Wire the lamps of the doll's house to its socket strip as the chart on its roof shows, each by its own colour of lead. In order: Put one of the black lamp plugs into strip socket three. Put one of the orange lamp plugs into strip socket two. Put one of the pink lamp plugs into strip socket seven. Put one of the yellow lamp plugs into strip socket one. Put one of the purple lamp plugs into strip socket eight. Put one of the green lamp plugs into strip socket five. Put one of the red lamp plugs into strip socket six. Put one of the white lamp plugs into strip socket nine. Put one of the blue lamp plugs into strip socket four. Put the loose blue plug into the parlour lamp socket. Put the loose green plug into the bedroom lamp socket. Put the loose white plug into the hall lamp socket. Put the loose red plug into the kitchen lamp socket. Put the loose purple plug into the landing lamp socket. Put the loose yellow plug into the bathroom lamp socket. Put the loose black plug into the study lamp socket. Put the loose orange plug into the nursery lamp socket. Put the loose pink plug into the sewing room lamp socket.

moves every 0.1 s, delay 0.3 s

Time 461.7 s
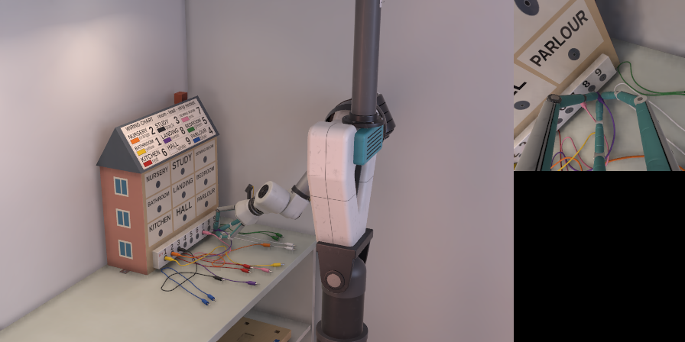C519 R472742804441560554569572495007t500490698i509506699m492505699e580634766

R493497502
hold
R498499500
R500499499
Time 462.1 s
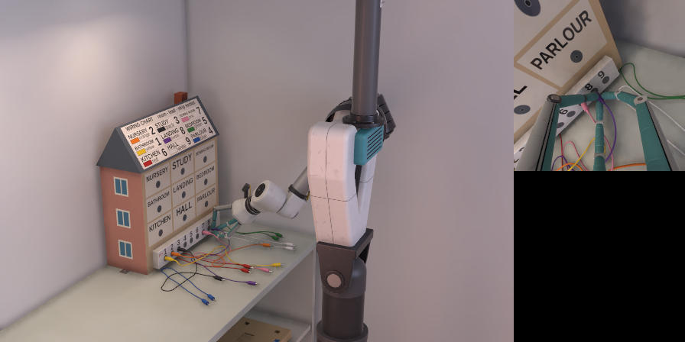C519 R470741805441560554569572495006t500492697i509506699m492505699e578635766

hold
hold
hold
R502499499501500502500t500509497i481489492m518490492
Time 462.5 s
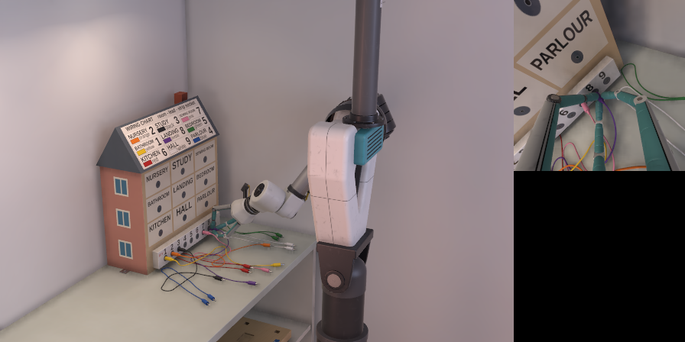C519 R469742805441560554569572495006t500492697i509505699m491504699e577635766

R503499498502500504500t500503499i490494495m509496496
R507501497504500507500t500495502i501501499m499502500
R509502495504499508500t500494502i505503500m495504501
R508502495503499507500t500494502i505504501m495505501
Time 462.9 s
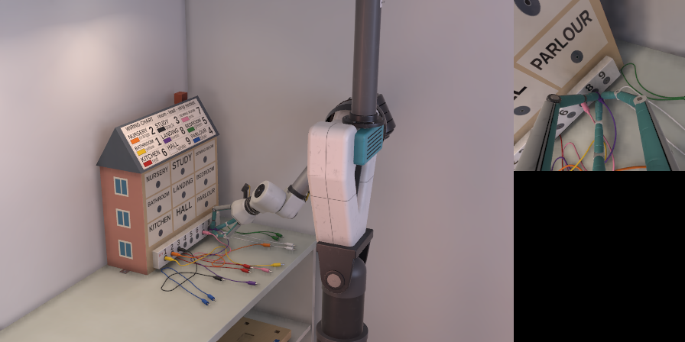C519 R469742805440559554568573496007t500491697i509505699m491504699e577635766

hold
R501498498t500499500i501501500m499501500
hold
hold
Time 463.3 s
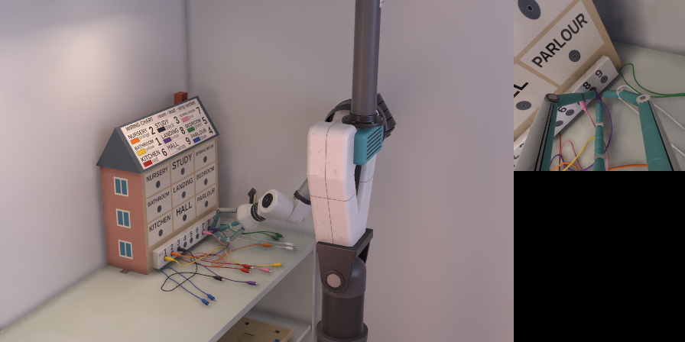C519 R472742805435552556562579499019t500484700i514508699m487508700e579638765

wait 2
R501499498t500505500i496498500m504497500
hold
Rt500505500i496498500m504497500
Rt500499500i496498500m504497500
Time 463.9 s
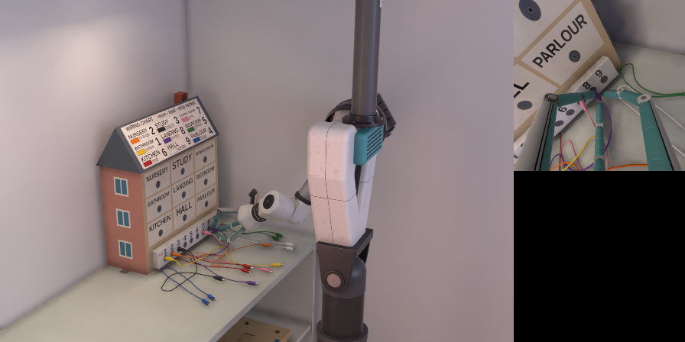C519 R472742805435551556561579499020t500484699i514508699m486509700e579638765

Rt500499500i496498500m504498500
R499497499i496498500m505498500
R498497499i496497500m501500500
R496496500t500505498i496497498m505497497
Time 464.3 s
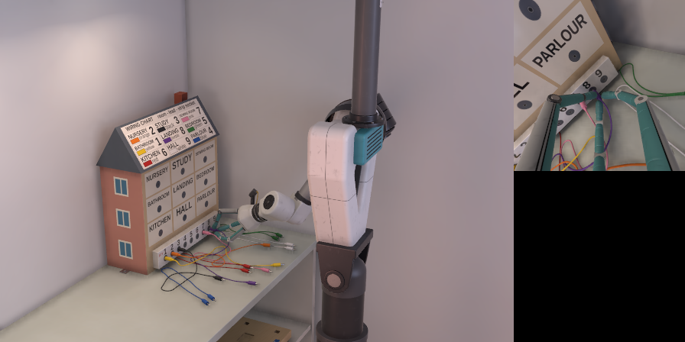C519 R472742805435551556561579499010t500487700i509506699m491505700e580638765

R496497500t500511496i488493494m513492494
Rt500516494i481488490m521488490
Rt500516494i480487490m521487490
hold
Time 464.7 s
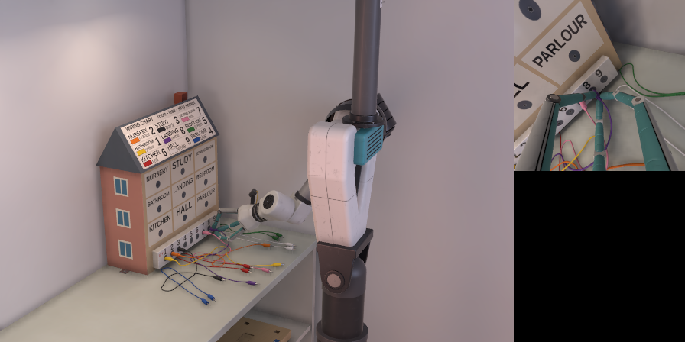C519 R472742805435551556561579499007t500487699i507505700m492504700e579638765

hold
R498497500
R497496500
R495496501
R493496502
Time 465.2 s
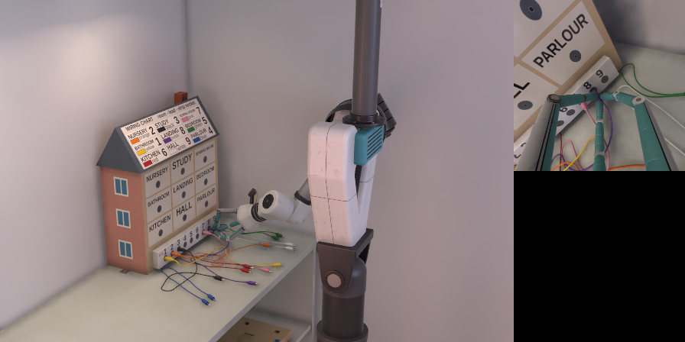C519 R471742805435551556561579499004t500490698i506505699m494504699e579638765

R492496503
R492496503
R491496503
hold
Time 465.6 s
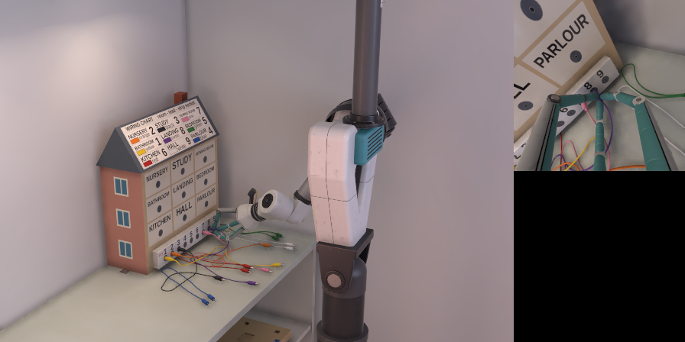C519 R471742805435551556561579499004t500491698i506505699m494505699e579638765

R496498501
R501498499
hold
R501498499
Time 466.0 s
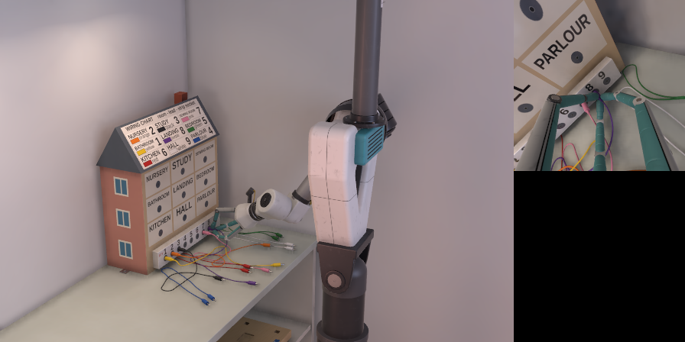C519 R470742805435552556562579499004t500492697i506506699m494505699e578638765

hold
R500498499
hold
Ri481488491
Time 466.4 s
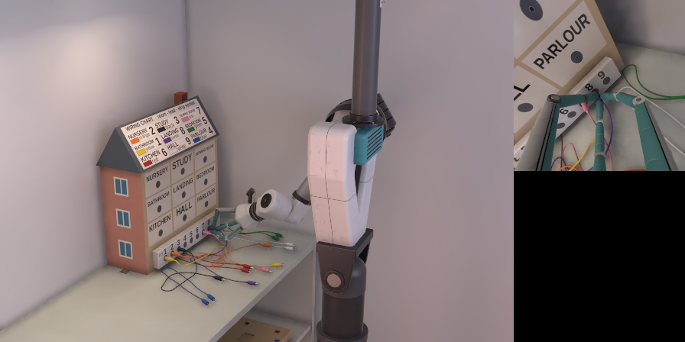C519 R470742805435551556561579499003t500491698i506505699m494504699e578638765

Rt500508498i487491494m514491494
Rt500499500i498498498m502498498
Rt500494501i507502500m493503500
Rt500494502i508503501m492504501
Rt500494502i508503501m492504501
R502498498t500498501i503502501m497502501
R508496494
R518493491i499500500m501499500
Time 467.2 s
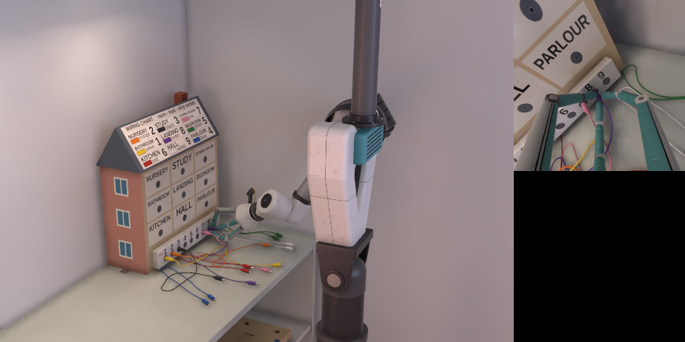C519 R470742806435551556561579499015t500486699i512506699m489507699e579638765

R531489487498502501500
R539486486494504502500
R539485489482512506500
R532485493470519510500
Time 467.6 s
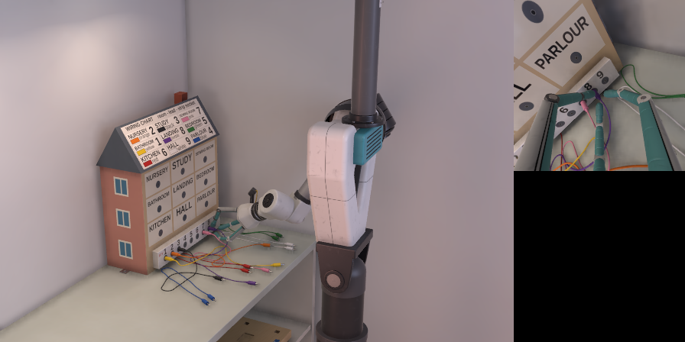C519 R471741805435551556561579499021t500483700i515508700m486509700e581637765

R524487497462527512500
R519488499460531512500
R515490500460534512500
R514490501461535511500
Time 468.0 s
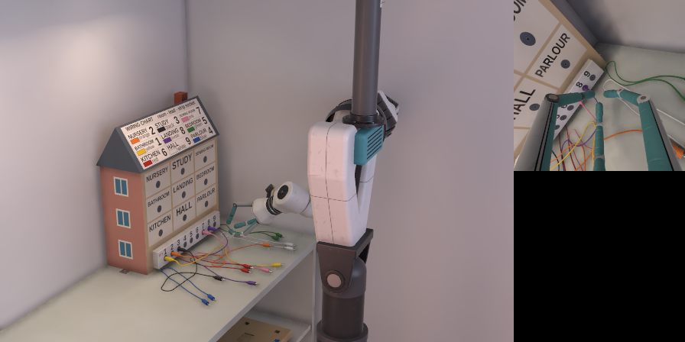C519 R486737801438557554555580477020t500484700i514508700m486508700e593631764

R514491501462537509500
R514491502464539507500
R514493502465542505500
R513493502467543504500
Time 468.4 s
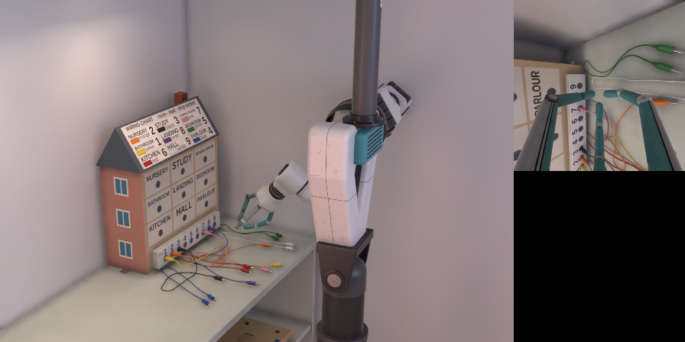C519 R492735800448573544522561424020t500484700i514508700m486508700e600624763

R513494502469544502500
R513495503470545500500
R512495503472547498500
R511496503473548497500e484498506
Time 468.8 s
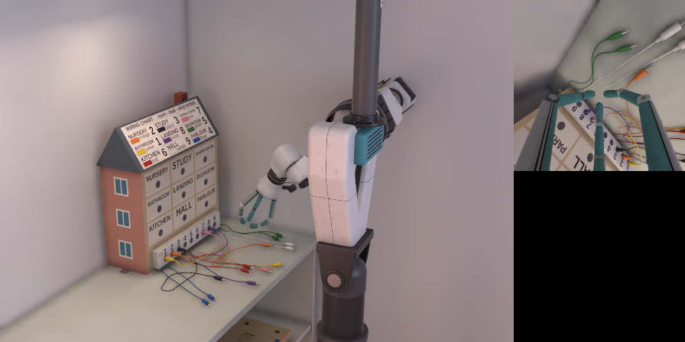C519 R498733801460586532474523406020t500484700i514508700m486508700e602621763

R511497503475549495500e480499506
R510497505478550493500e475501507
R510498505480550491500e473503507
R509498504482551489500e469504507
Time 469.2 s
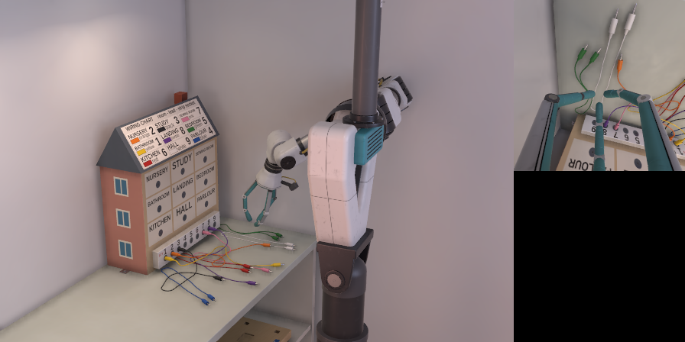C519 R503733802474595518426493433020t500484700i514508700m486508700e599620764

R509499505484551488500
R509500505486551486500
R508502505488551484500
R508503505490550482500
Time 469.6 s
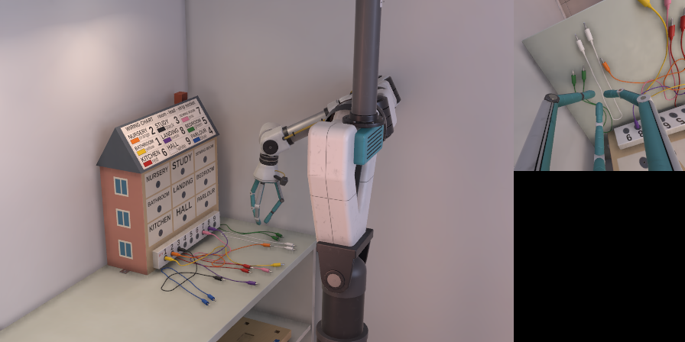C519 R508733803490599503401490491020t500484700i514508700m486508700e591621766

R508504504493544483500
R508506504495536485500e464509500
R509509503498524489500e471508500
R509510503499513493500
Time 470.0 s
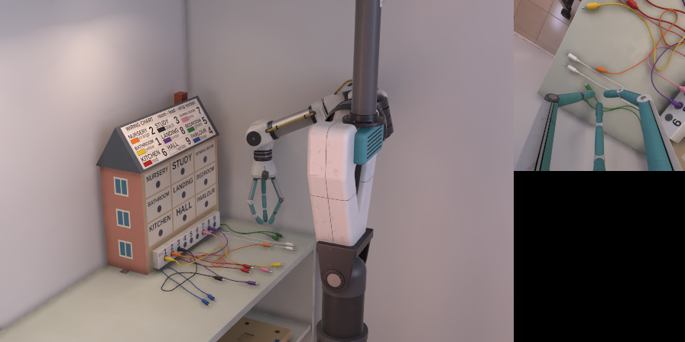C519 R512734805506599488415511552020t500484700i514508700m486508700e579623768

R508509501500505497500
R505505500
R503502499
hold
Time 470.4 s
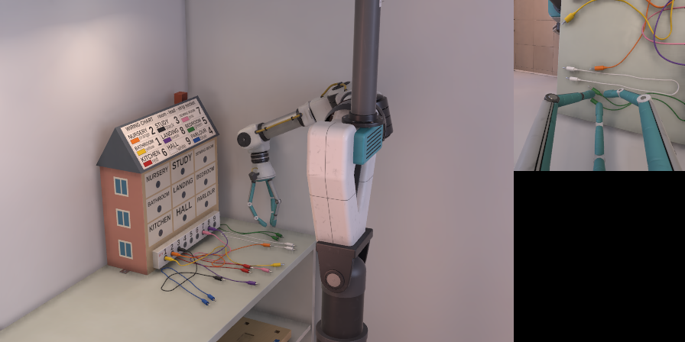C519 R515737806515597479441525576020t500484700i514508700m486508700e570625768

hold
hold
hold
hold
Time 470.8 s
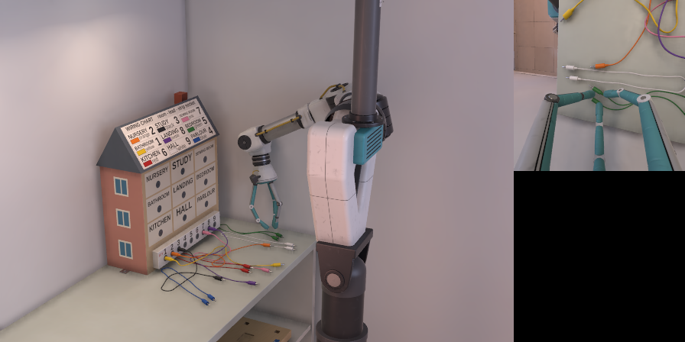C519 R516739806515597479442526577020t500484700i514508700m486508700e569626768

hold
R502508498497500497500
R503517497493500494500
R503521495
R502518494
R504511495
R504506495500500500500
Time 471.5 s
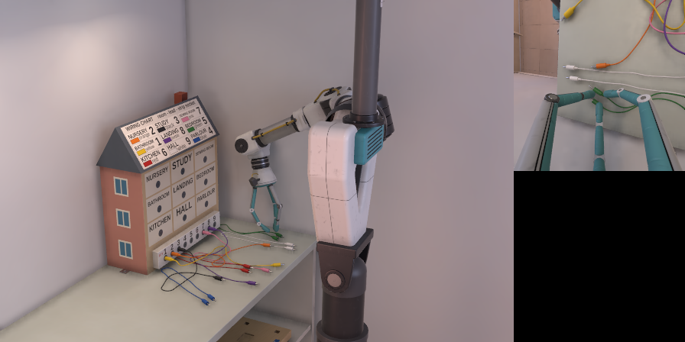C519 R517743806519595474443532576020t500484700i514508700m486508700e564629767

hold
R502501496m497502501
R503500495m499501500
Rt500501499
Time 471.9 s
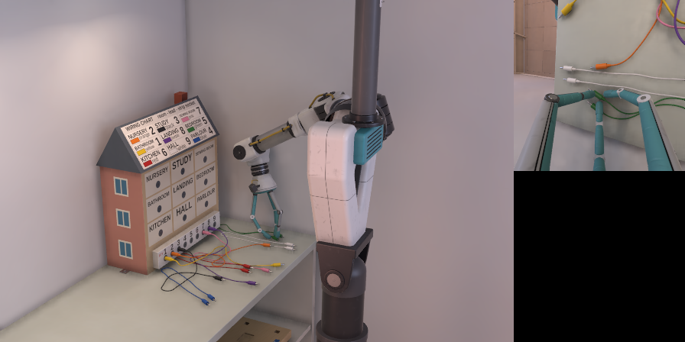C519 R518747805520594473443534575019t500484700i514508700m488507699e560632766

R503500496
hold
hold
R502499497
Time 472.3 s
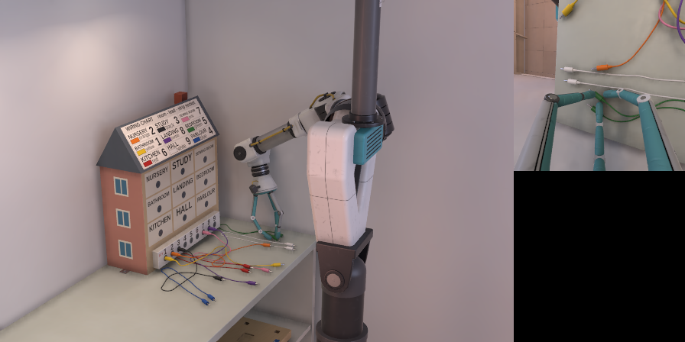C519 R518747804520594473443534575019t500485699i514508699m487508699e561632766

Rt500499501
Rm499500501
hold
hold
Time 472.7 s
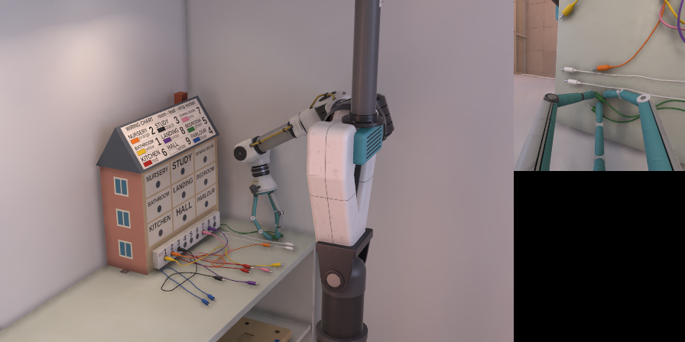C519 R518747804520594473443534575018t500485699i514508699m487508699e561632767

hold
R502500497500498500500i496498500m504497500
R502500496500497500500m505497500
R502500496500497500500i496497500
Ri496497500m501500500
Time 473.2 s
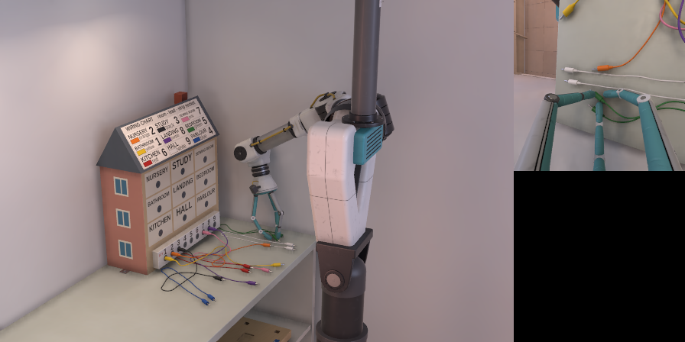C519 R518747804520594473443534575019t500484700i514508699m487508700e561632767

R502499497t500503499i497498499m504498499
Rt500507498i492496497m509495497
R502498497t500508498i491496496m511494496
R502496498t500508498i489494495m512494495
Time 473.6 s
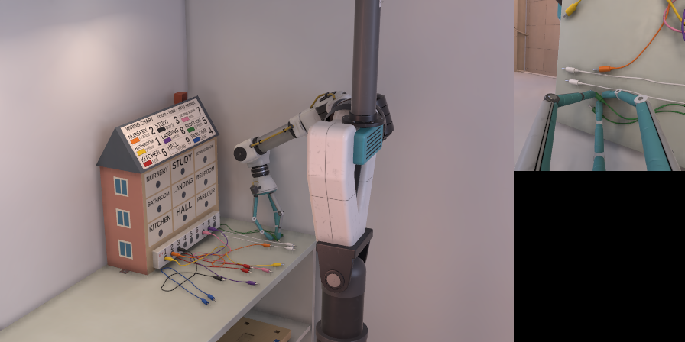C519 R519747803521594473441534573014t500484700i510506700m490505700e562632767

R502493497t500508498i488493495m513493495
R502489497i487493495m514492494
R502485497t500508497i486493494m515492493
R502483497
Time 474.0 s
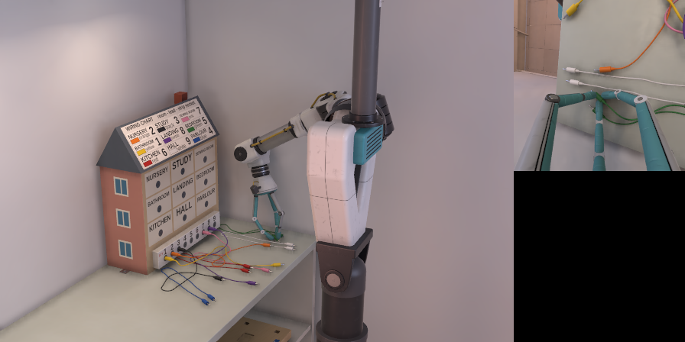C519 R519747803521594473441534573010t500487699i509506699m491505700e562632767

R501486497
R501492497i485494494m515494494
hold
hold
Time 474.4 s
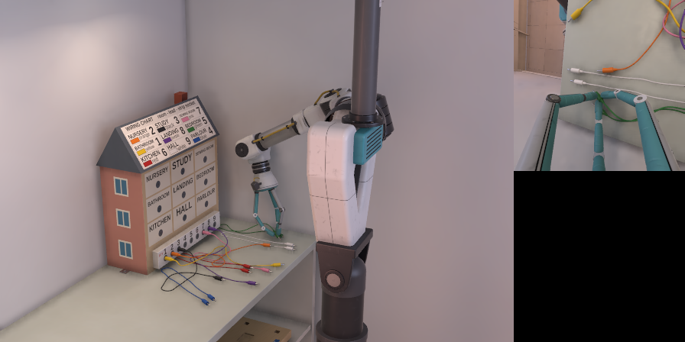C519 R519743803521594473441534573008t500489698i509504699m491503699e565630767

R500489498i486496495m515495495
R500479497500499500500
R498464494500496502500t500505499m514496495e513483502
R496455491501491505500
